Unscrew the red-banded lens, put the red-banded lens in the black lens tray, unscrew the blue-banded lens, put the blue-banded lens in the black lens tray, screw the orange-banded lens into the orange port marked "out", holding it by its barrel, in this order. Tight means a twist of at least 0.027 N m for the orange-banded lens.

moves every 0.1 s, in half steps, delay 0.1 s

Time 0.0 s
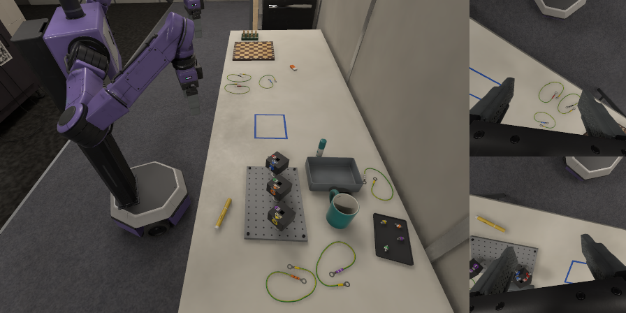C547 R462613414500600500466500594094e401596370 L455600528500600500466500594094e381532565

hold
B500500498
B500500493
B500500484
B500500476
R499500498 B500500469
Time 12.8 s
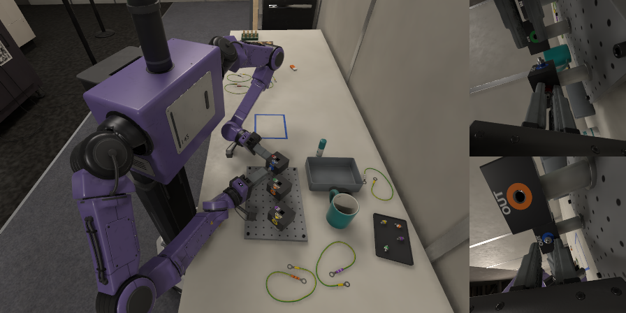C547 R521667387575500566491599510021e441637282 L528667404566500425536588531011e533613494

L500500500454500552500
L500500502427500583500
L500500502413500598500
L500500502408500602500
L500500502408500602500
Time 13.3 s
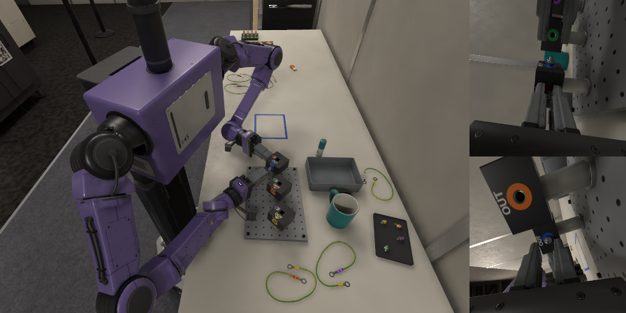C547 R521667387575500566491599510021e441637282 L528667404566500425497600497011e531613496

L500500502408500602500
L498500501408500602500
L497500503408500602500
R500500500 L497500503407500604500
L497500503407500604500
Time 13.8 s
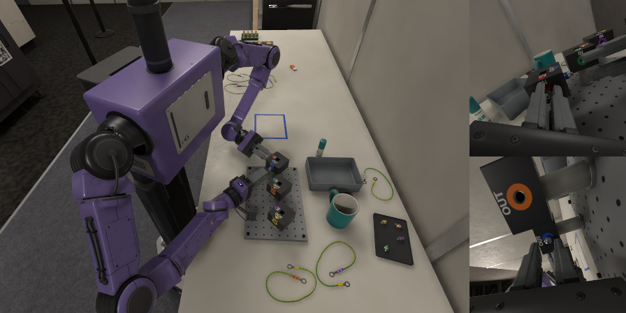C547 R521667387575500566491599510021e441637282 L528667404567499425434546441011e529614497

L497500503408500602500
L497500503408500602500
L497500503410500603500
L499500504410500603500
L499500504408500602500
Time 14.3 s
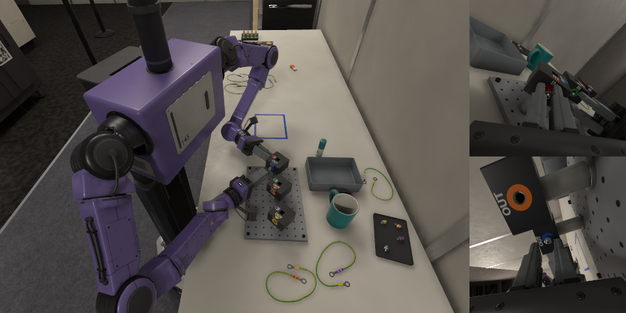C547 R521667387575500566491599510021e441637282 L528667404567500425437446444011e527614499

L499500504408500602500
L499500504408500602500
L499500504425500584500
L499500504454500552500
hold
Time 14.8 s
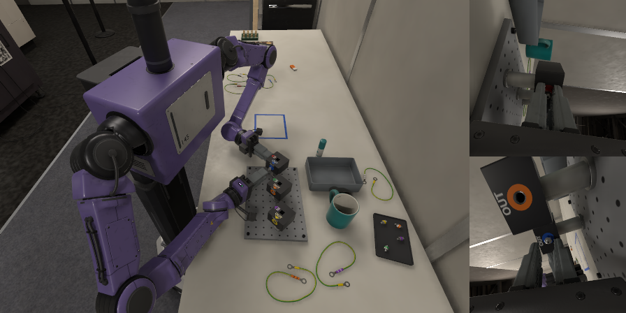C547 R521667387575500566491599510021e441637282 L528667404567500425501400501011e526614500

hold
hold
hold
L499500504500500498506
hold
hold
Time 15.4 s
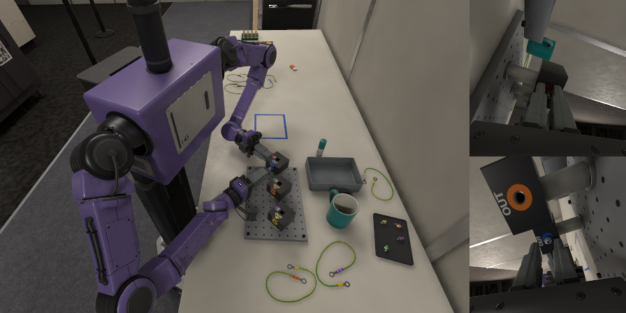C547 R521667387575500566491599510021e441637282 L528667404566500425510401510018e526614500

hold
L498500500517500482500
L498500500546500448500
L500500500574498420500
L500500498587498402500
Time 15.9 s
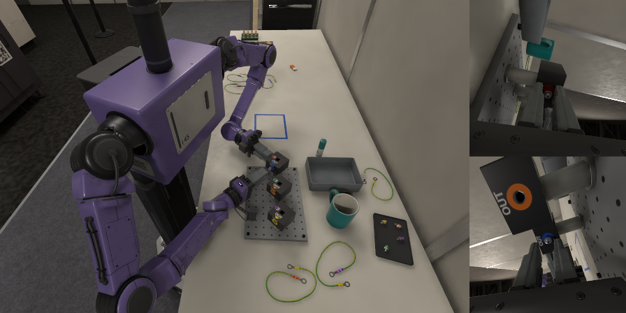C547 R521667387575500566491599510021e441637282 L528667405566499425499400500017e526614500

L500500498592500400500
L500500498592500398500
L500500500592500398500
L500500500593500396500
L500498500593500396500
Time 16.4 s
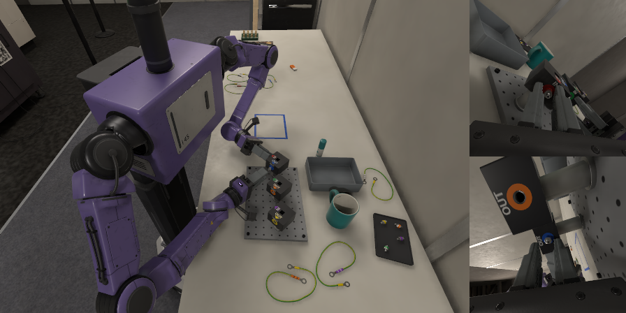C547 R521667387575500566491599510021e441637282 L528667404567500426436448443017e528614499

L500498498592500398500
L500500498590500397500
L500500498592500398500
L500500500592500398500
L500500500592500398500
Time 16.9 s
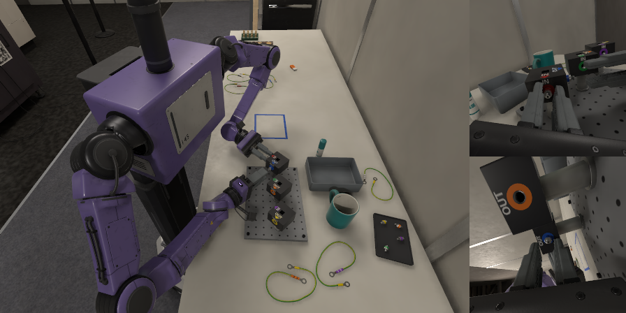C547 R521667387575500566491599510021e441637282 L528667404567500426435548441017e530614497

L500500500592500398500
L500500500592500398500
L500500498592500398500
L500500500592500398500
L500500498575500416500
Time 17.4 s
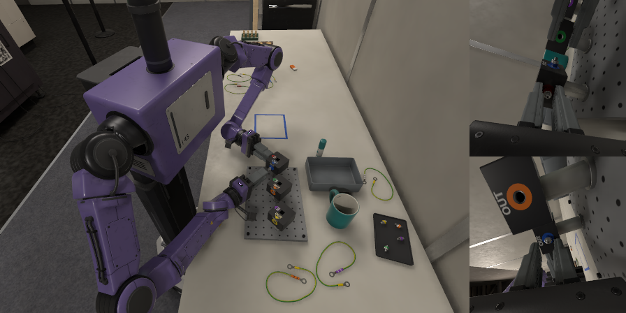C547 R521667387575500566491599510021e441637282 L528667404567500426498600498017e532613495

L500500500546500448500
hold
hold
hold
hold
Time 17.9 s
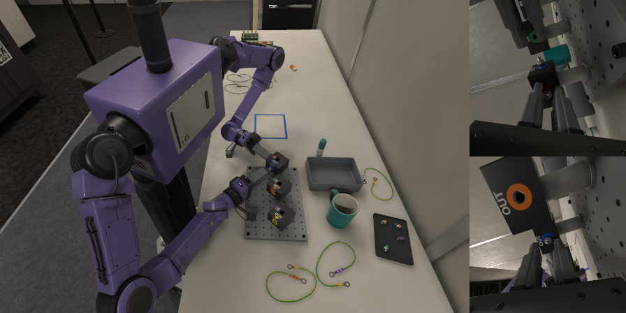C547 R521667387575500566491599510021e441637282 L528667404567500426536588531017e533613494

L500500500500500502491
hold
hold
hold
L500500500483500518500
L500500500454500550500
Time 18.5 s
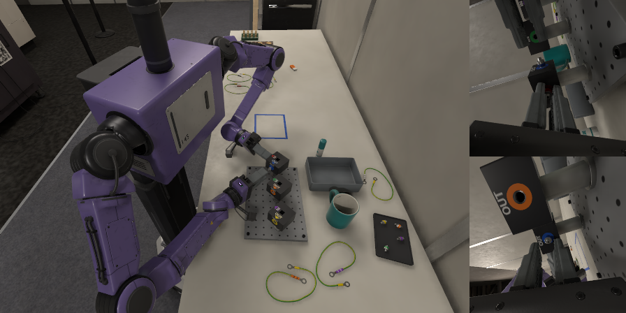C547 R521667387575500566491599510021e441637282 L528667404567500426535588531011e533613494

L500500500428500581500
L500500502413500598500
L500500502408500602500
L500500502408500602500
L500500502408500602500
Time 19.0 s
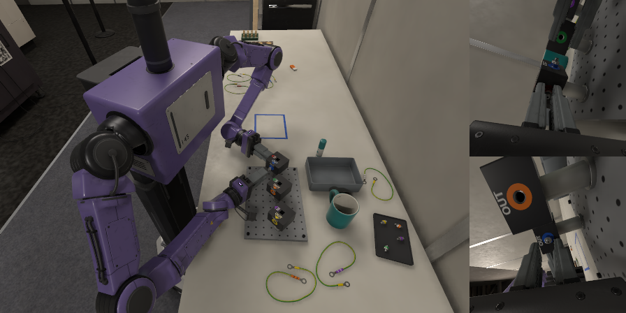C547 R521667387575500566491599510021e441637282 L528667404567500426481597483011e531613496

L500500502408500602500
L500500502408500602500
L497500503408500602500
L497500503408500602500
L497500503408500602500
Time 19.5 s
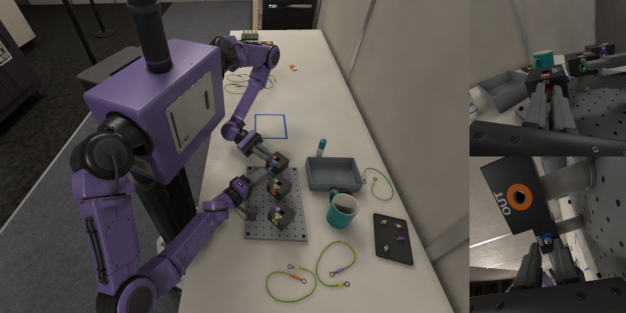C547 R521667387575500566491599510021e441637282 L528667404567500425428527436011e529614498

L497500503408500602500
L497500503407500604500
L497500503407500604500
L497500503408500602500
L497500503408500602500
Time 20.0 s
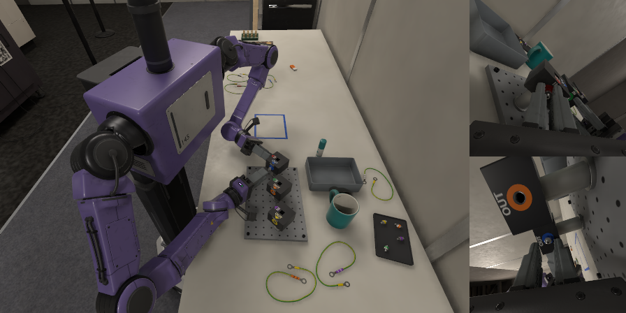C547 R521667387575500566491599510021e441637282 L528667404567500425447430453011e527614499

L497500503408500602500
L497500503425500584500
L497500503456500551500
L497500503482500522500
hold
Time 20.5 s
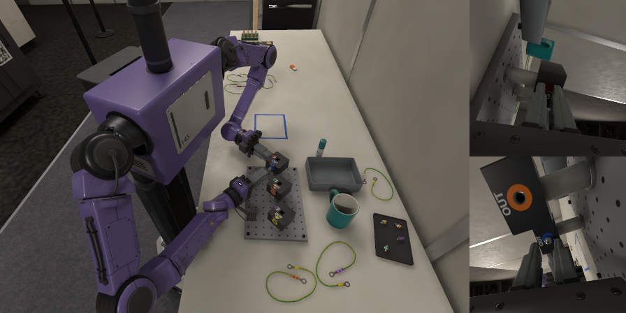C547 R521667387575500566491599510021e441637282 L528667404567500426508401507011e526614500

hold
hold
L497500503500500498506
hold
hold
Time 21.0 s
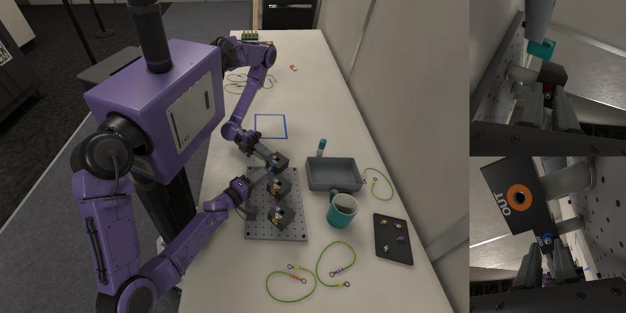C547 R521667387575500566491599510021e441637282 L528667405567500426511401510017e526614500

hold
L500500498517500482500
L500500498546500448500
L500498498573500417500
L500498500587500402500
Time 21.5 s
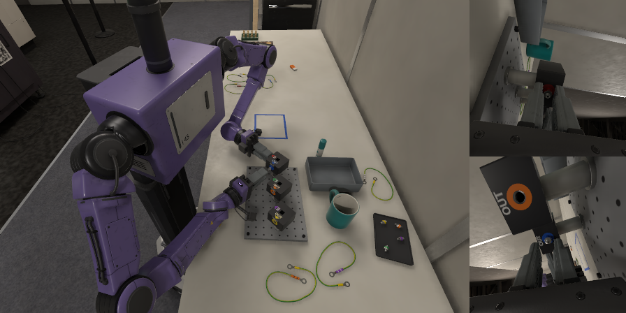C547 R521667387575500566491599510021e441637282 L528667405567500426493400494017e526614500

L500500500592500400500
L500500500592500398500
L500500498592500398500
L500500498593500396500
L500500498593500396500
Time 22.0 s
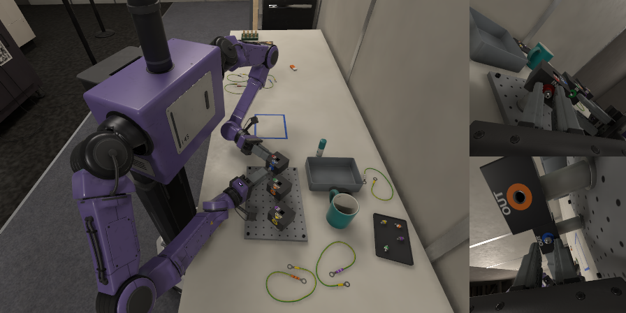C547 R521667387575500566491599510021e441637282 L528667404567500425433457440017e528613499

L500500500592500398500
L502500500590500397500e502500499
L500500500590500397500
L500500500592500398500
L500498500592500398500
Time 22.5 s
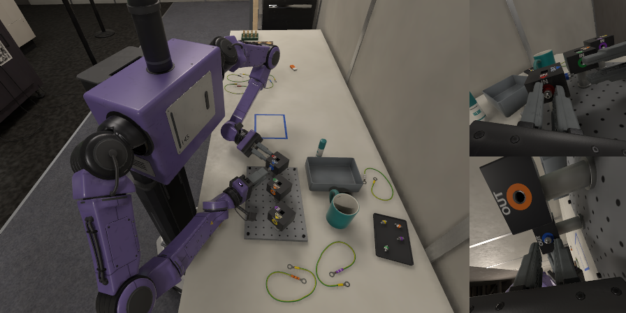C547 R521667387575500566491599510021e441637282 L528667404567500425439557445017e529614497

L500498498592500398500
L500500498592500398500
L500500498592500398500
L500500500593500396500
L500500500575500416500
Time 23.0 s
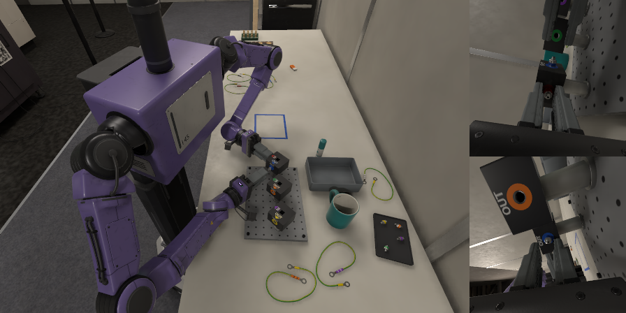C547 R521667387575500566491599510021e441637282 L528667404567500426506600505017e531613496

L500500500546500448500
hold
hold
hold
hold
L500500500500500502491
